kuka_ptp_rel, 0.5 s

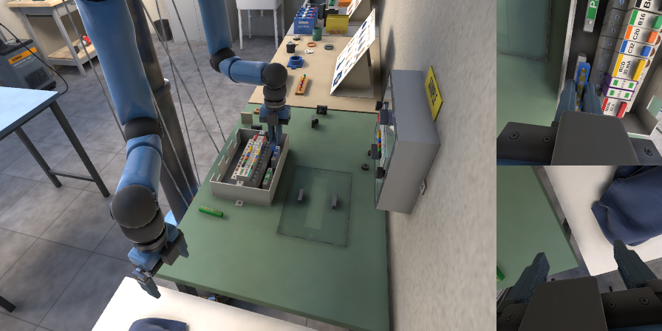R joints 48 11 96 0 -107 -48, 362 -528 132, 0 0 -100, 0 -100 0, 94. L joints -29 -2 107 5 -100 -50, 383 29 105, 2 -11 -99, -98 -18 0, 13. Torso joints 832. Base. Camera 719 -727 738, -38 64 -67, 89 45 -8

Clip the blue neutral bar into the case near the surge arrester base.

L: PTP_REL {A1 0.71, A2 -0.32, A3 -6.30, A4 0.75, A5 6.41, A6 -1.70}
L: GRIP(6.3)
